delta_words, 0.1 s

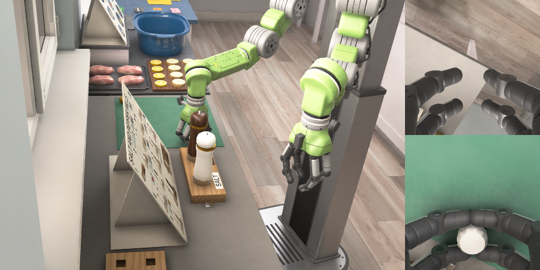R 35 883 1423, 0 100 0, 76 0 65, 0, tips 18 -7 131, 18 5 131, -18 9 129, -18 -9 130. L 283 658 925, 0 100 0, 60 0 -80, 21, tips 18 18 147, 18 -18 147, -18 -18 146, -18 18 147. Base. Camera 887, 4 51 86, 100 -8 0

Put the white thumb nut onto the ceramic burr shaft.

R up 4 open 1t500503498i500493497m500496498r500504498 L right 0 open 1t500500500i500500499m500501500r500500500 B500500500
